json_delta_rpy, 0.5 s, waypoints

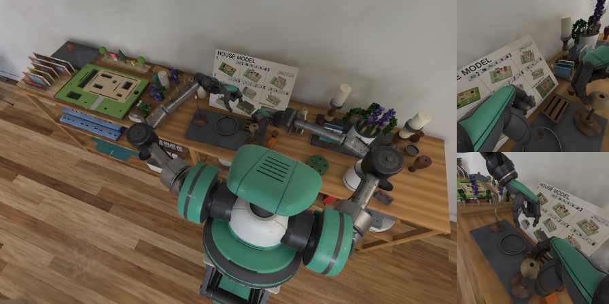R 468 140 959, -20 33 -92, 87 50 -1, 37, tips 15 19 125, 24 71 125, 6 71 125, -10 43 56, -22 42 51. L 551 262 963, -14 -33 -93, -91 42 -1, 29, tips 15 -16 124, 15 -77 126, 6 -44 74, -10 -41 66, -21 -39 60. Base. Camera -134 7 1815, 45 20 -87, 37 -93 -2

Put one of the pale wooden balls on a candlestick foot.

{"right": {"position": {"x": 0.5, "y": 0.6, "z": -86.7}, "grip": 0.22, "thumb": {"thumb_x": 0.8, "thumb_y": 14.1, "thumb_z": -2.3}, "index": {"index_x": -1.0, "index_y": -7.6, "index_z": -1.7}, "middle": {"middle_x": 0.0, "middle_y": -5.7, "middle_z": -1.7}, "ring": {"ring_x": -0.4, "ring_y": -0.5, "ring_z": -0.2}, "little": {"little_x": 0.6, "little_y": -0.4, "little_z": 0.6}}, "left": {"position": {"x": 0.7, "y": -0.1, "z": -0.5}, "rotation": {"roll": 0.3, "pitch": 0.0, "yaw": 0.8}, "thumb": {"thumb_x": 0.3, "thumb_y": -0.4, "thumb_z": 0.0}, "index": {"index_x": 0.4, "index_y": 0.7, "index_z": 0.0}, "middle": {"middle_x": 0.0, "middle_y": 0.0, "middle_z": 0.1}, "ring": {"ring_x": 0.0, "ring_y": 0.0, "ring_z": -0.5}, "little": {"little_x": -0.3, "little_y": -0.1, "little_z": -1.0}}, "base": {"forward": -0.5, "left": 0.0, "turn_left": 0.0}}
